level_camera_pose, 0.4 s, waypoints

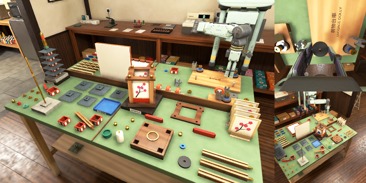R 541 529 945, -1 100 0, 49 0 87, 49. Base. Camera 642, -3 56 83, 100 5 0
R635632486499600500549500587049 B500500500

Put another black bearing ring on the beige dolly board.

R639634485500600500549500587042
